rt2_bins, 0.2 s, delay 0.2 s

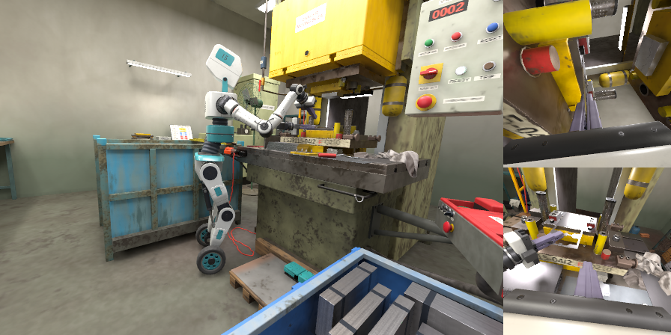R 634 -326 1026, 76 36 -54, 44 -90 2, 0. L 749 -128 967, 99 -15 1, -1 0 100, 2. Base. Camera -150 -1609 890, 27 95 -16, 96 -26 4

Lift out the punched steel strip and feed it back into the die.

0 128 128 128 128 128 128 255 128 128 128 128 128 128 255 128 128 128
